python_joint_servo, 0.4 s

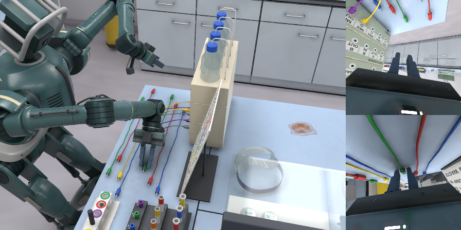R joints 103 -5 -126 77 -80 102 -16, 452 -90 17, 1 -71 -71, 100 0 0, 20. L joints 134 51 -117 132 -103 105 -58, 406 300 200, 44 56 -70, -78 62 1, 19. Torso joints 281. Base. Camera 770 -1015 1048, -17 75 -64, 97 23 0
right.servo_j([1.797, -0.094, -2.192, 1.348, -1.388, 1.778, -0.278])
right.gripper.move(0.020)
left.servo_j([2.333, 0.896, -2.048, 2.309, -1.789, 1.839, -1.013])
left.gripper.move(0.019)
torso.move(0.281)
base.move(0.000, 0.000, 0.000)

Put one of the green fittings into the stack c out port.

right.servo_j([1.793, -0.091, -2.194, 1.355, -1.397, 1.765, -0.276])
right.gripper.move(0.016)
left.servo_j([2.332, 0.895, -2.049, 2.307, -1.790, 1.838, -1.014])
